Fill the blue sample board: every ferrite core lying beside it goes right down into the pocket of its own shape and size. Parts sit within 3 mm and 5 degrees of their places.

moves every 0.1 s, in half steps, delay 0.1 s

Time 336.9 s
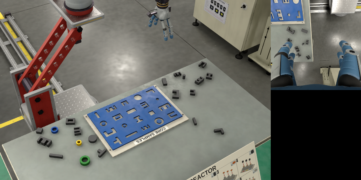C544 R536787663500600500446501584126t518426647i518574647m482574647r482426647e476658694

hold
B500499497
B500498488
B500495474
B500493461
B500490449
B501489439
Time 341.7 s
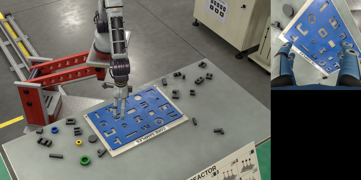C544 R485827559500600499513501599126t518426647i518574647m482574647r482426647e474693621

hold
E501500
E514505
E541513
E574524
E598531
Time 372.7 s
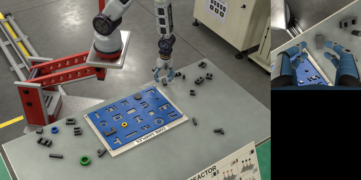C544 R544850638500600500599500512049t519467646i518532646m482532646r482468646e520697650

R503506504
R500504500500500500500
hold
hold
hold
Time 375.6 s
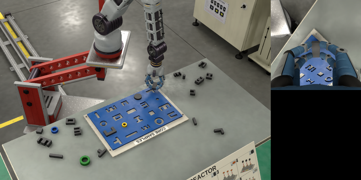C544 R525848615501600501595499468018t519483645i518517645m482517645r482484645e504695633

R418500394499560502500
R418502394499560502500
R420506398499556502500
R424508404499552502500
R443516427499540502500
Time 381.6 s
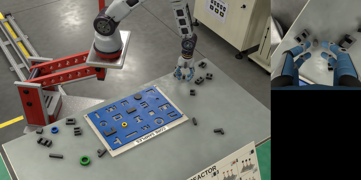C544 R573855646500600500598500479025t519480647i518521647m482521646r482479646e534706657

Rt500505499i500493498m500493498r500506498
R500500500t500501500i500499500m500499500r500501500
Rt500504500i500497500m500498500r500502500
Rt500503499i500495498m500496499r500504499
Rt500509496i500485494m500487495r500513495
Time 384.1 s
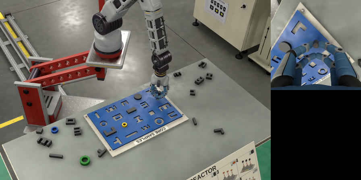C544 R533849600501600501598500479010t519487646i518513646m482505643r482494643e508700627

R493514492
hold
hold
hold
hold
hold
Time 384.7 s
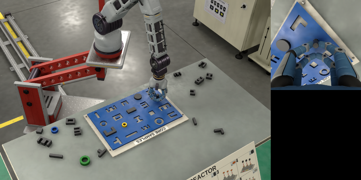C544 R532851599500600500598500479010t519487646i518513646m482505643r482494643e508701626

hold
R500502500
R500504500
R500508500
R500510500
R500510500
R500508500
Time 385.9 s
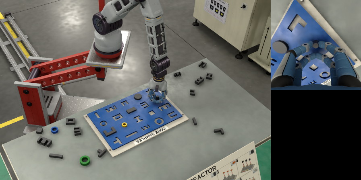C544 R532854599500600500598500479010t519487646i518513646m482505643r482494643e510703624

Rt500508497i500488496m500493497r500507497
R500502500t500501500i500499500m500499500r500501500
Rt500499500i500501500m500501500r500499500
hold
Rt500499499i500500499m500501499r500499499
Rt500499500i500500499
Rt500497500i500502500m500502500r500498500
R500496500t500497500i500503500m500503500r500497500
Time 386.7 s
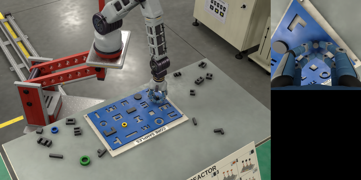C544 R532855599500600500598500479015t519485646i518516646m482508643r482492643e510704624

R500490500t500494500i500507500m500510502r500491502
R505476503t500491501i500510501m500515503r500486503
R511464508500502500500t500489501i500512501m500517503r500483503
R530462520500508500500t500489500i500512501m500516502r500484502
R557474539500514500500t500491500i500509500m500512501r500487501
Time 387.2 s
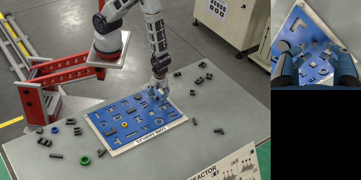C544 R534849600500600500597500478039t519472647i518528647m482524646r482476646e508701627

R581488556500520500500
R594498567500524500500t500498500m500504500
R598500572500526500500
R603500572500526500500
R603500572500526500500
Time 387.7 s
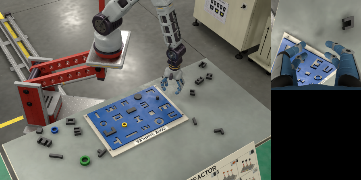C544 R555847615500600500592500460053t519466647i518535647m482534647r482466647e518700638

R603502572500526500500
R601502571501526498500
R603500572501526498500
R599502570501526498500
R595506568500524500500
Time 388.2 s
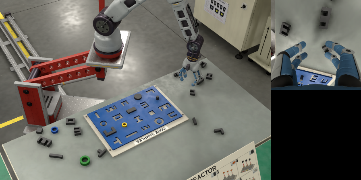C544 R581847633500600500580500440053t519466647i518535647m482534647r482466647e531705650

R580512555501520498500
R557518539501514498500
R530520520501508498500
R513516509
R504508502
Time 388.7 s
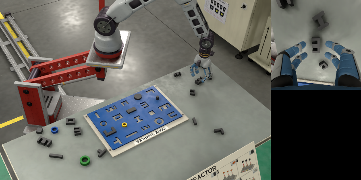C544 R596851643500600500571500430053t519466647i518535647m482534647r482466647e541713658

hold
hold
hold
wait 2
R498516499500498500500t500504500i500496500m500496500r500504500
R498530499t500507500i500493500m500493500r500507500
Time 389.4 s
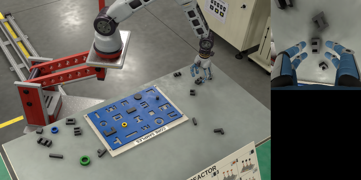C544 R596851643500600500571500430053t519466647i518535647m482534647r482466647e541713658

R497532501t500510500i500490500m500490500r500510500
R500520500500498500500t500511500i500489500m500489500r500511500
R500510500t500506500i500489500m500489500r500511500
R500506500t500506500i500495500m500495500r500505500
Rt500502499m500498499
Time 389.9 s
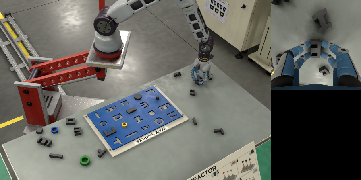C544 R596857643500600500573500431026t519479647i518521647m482520647r482479647e544716657

Rt500506498i500493497m500492497r500508497
Rt500511496i500484494m500483494r500516494
Rt500516493i500477490m500477490r500523490
Rt500515494m500478491
hold
hold
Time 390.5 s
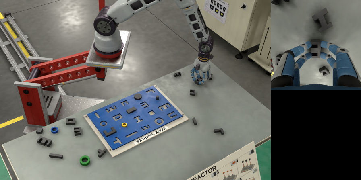C544 R596857643500600500573500431021t519482646i518519646m482518646r482481646e544717657

R500490500
R496478498
R479460489500502500500
R457448478
R426456464500504500500
R404476454500506500500
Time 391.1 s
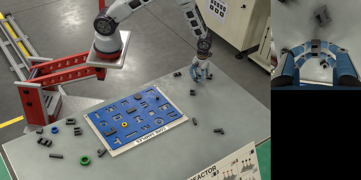C544 R592850641500600500572500431021t519482646i518519646m482518646r482481646e539711656

R386492447500506500500
R384496446500506500500
R382498445499506502500
R383500443499506502500
R383500443499506502500
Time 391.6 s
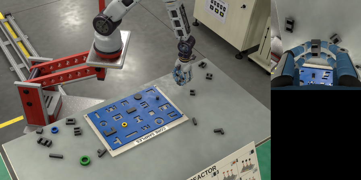C544 R562847627501600500568499427021t519482646i518519646m482518646r482481646e522700646

R383498443500508500500
R382498445500508500500
R383498443499506502500
R385500444501506503500
R385500444499506502500
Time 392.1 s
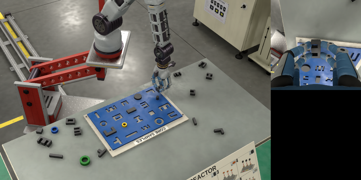C544 R535847614501600500564499423021t518482646i518519646m482518646r482481646e510696636

R382500445499506502500
R383500443499506502500
R383498443500506500500
R386498443500506500500
R383498443499506502500
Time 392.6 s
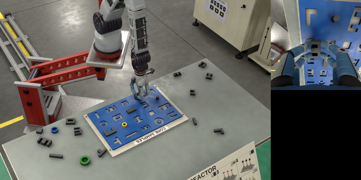C544 R505847600501600500560500420021t518482646i518519646m482518646r482481646e492694625

R386502443499508502500
R389504444499506502500
R396508448499506502500
R421516461
R450524474
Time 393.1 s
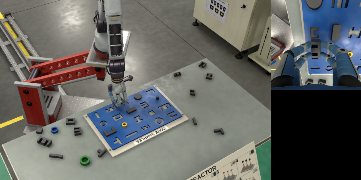C544 R477848587501600500555500417021t518482646i518519646m482518646r482481646e472696617

R478522486
R492514494
hold
hold
R500500500500502500500
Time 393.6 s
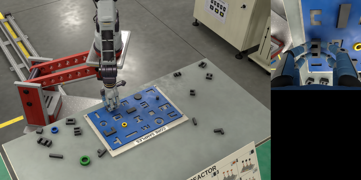C544 R470852583500600500555500416021t518482646i518519646m482518646r482481646e468699611

hold
hold
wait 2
R500502500
R500506500
R500508500
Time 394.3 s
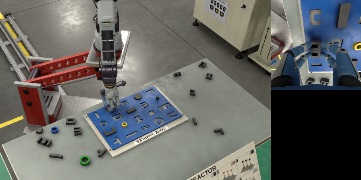C544 R470852583500600500554500416021t518482646i518519646m482518646r482481646e468699611

R500510500
R500512500
R500510500
R500506500
hold
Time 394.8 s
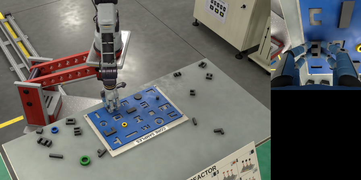C544 R470855583500600500554500416021t518482646i518519646m482519646r482481646e468701609

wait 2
R500500500t500509497i500487495m500487495r500513495
R500502500t500501499i500498499m500498499r500502499
Rt500499500i500501500m500501500r500499500
hold
Rt500499500i500501500m500501500
Ri500501500m500501500r500499500
Rt500497500i500504500m500504500r500496500
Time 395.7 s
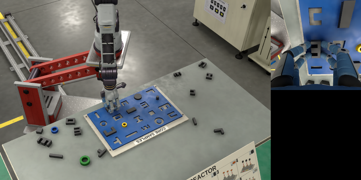C544 R470855583500600500554500416026t518479646i518521646m482521646r482479646e468702608

Rt500497500i500505500m500505500r500495500
Ri500505500m500505500r500495500
R500498500t500498500i500505501m500505501r500496501
R500492500t500497500i500505501m500505501r500495501
R497480496i500502501m500503501r500497501
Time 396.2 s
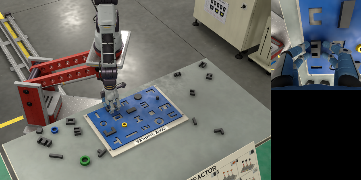C544 R470855583500600500554500416035t518476646i518527646m482526646r482474646e468702609

R490468488500502500500i500499500m500500501r500499500
R474468468500508500500m500499500r500501500
R454480442500516500500i500499500
R435492417500522500500
R422498403500526500500
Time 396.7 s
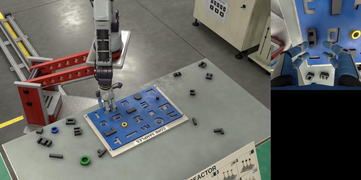C544 R464849575500600500548500412038t518474646i518527647m482527647r482473647e465699612

R416500397500528500500
R417500396499528502500t500499500
R417500396499528502500
R417502396499526502500
R415502395500526500500
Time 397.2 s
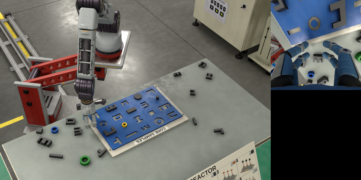C544 R443849549500600500526500403039t518473646i518527647m482527647r482473647e452707603

R418502394500528500500
R415500395499528502500
R417500396499528502500
R418502398497526501500
R420504402497526501500
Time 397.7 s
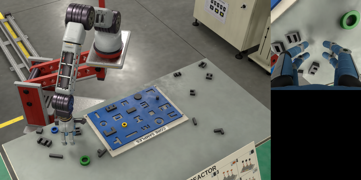C544 R421849523500600501502501400039t518473646i518527647m482527647r482473647e441722592

R433508417497522501500
R454512442499516502500
R476514467
R491510486
R497506496498500499500
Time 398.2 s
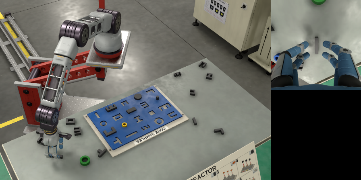C544 R409851508500600500488500401039t518473646i518527647m482527647r482473647e434739585

R500502500
hold
hold
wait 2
R500516500t500503500i500496500m500497500r500504500
R498530499t500504500i500495500m500495500r500505500
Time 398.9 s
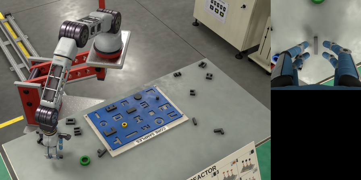C544 R409852508500600500488500401038t518473646i518527647m482527647r482473647e434740584

R497534501t500504500i500495500m500495500r500505500
R499522502t500504500i500495500m500495500r500505500
R500512500t500504500i500495500m500495500r500505500
Rt500504500i500495500m500495500r500505500
Rt500504500i500495500m500495500r500505500
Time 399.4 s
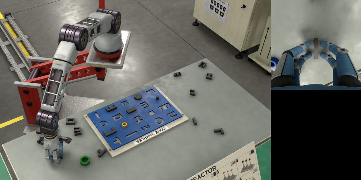C544 R409858508500600500488500401022t518480646i518518647m482519647r482481647e433744583

Rt500504501i500495500m500495500r500505500
Rt500504501i500495500m500495500r500505500
Rt500505500i500495500m500495500r500505500
Rt500506500i500496500m500496500r500504500
Rt500504499i500495498m500495498r500505498
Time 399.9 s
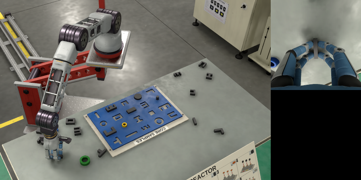C544 R408858508500600500488500401010t518487647i518513647m482513647r482487647e433743583

Rt500508496i500487494m500487494r500514494
Rt500513493i500479489m500480489r500521489
Rt500512494i500482491m500482491r500519491
Rt500513493i500480490m500480490r500521489
hold
R500494500
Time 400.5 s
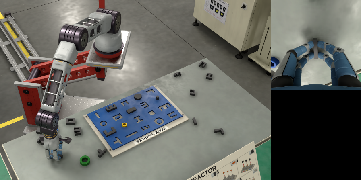C544 R408858508500600500488500401007t518488646i518511646m482511646r482489646e433744583

R502486501t500513494
R512470504500498500500
R530454511500494500500
R559450522500488500500
R587464532500480500500
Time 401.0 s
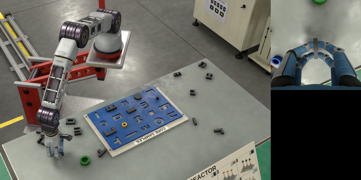C544 R411852508500600500490500401007t518488646i518511646m482511646r482489646e435739584

R606484539502476501500
R613496543502474501500
R616500542500474500500
R617500543501474498500
R617498543501474498500
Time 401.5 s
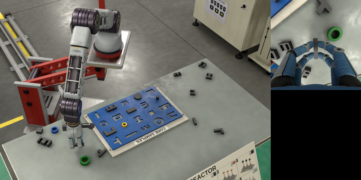C544 R436848518499600500509500400007t518488646i518511646m482511646r482489646e449724589

R616498545500474500500
R615500544500474500500
R616500542501474498500
R616500542501474498500
R616498542500474500500
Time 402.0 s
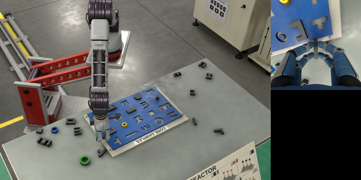C544 R466848528500600500532500405007t518488646i518511646m482511646r482489646e465717594

R613502543500474500500
R609504541501476498500
R591512534501480498500
R562522523501486498500
R534524513500492500500
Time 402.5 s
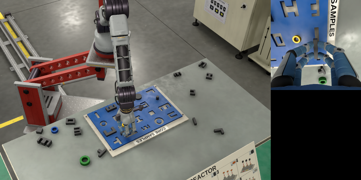C544 R495849539500600500552500415007t518488646i518511646m482511646r482489646e482714598

R513518505
R504508500
R500504500501500498500
R500500500
hold
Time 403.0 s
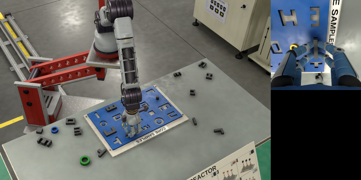C544 R498853540500600500554500416007t518488646i518511646m482511646r482489646e484716597

hold
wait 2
R500502500500502500500
R499504502
R499508502
R500510500
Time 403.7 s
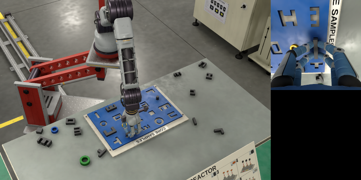C544 R498853540500600500553500415007t518488646i518511646m482511646r482489646e484716597

R500512500
R500508500
R500504500
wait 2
R500502500t500507497i500489495m500489495r500511495
Rt500501500i500499500m500499500r500501500
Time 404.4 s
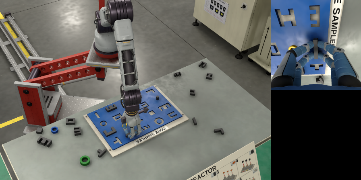C544 R498855540500600500553500415007t518488646i518511646m482511646r482489646e484717596

Rt500499500i500501500m500501500r500499500
hold
Rt500499500i500501500m500501500r500499500
Rr500499500
Rt500497500i500504500m500504500r500496500
Rt500496499
Ri500504500m500504500r500496500
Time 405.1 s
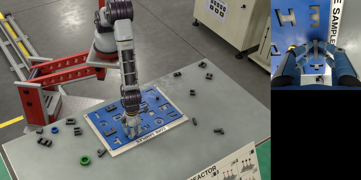C544 R498855540500600500553500415013t518485646i518514646m482514646r482486646e484717596

Ri500503500
R498498499t500497501i500507501m500507501r500493501
R498492499t500493501i500512501m500512501r500488501
R489482490500498500500t500490501i500513501m500514501r500487501
R474468477500494500500t500489500i500511500m500511500r500489500
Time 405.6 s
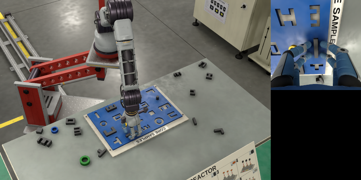C544 R497855540500600500553500415026t518479646i518521646m482522646r482478646e484717596

R448468457500486500500t500489500i500509500m500509500r500491500
R421478439500478500500t500491500i500508500m500507500r500492500
R402492424500474500500r500495500
R394498418500472500500
R397500417500472500500
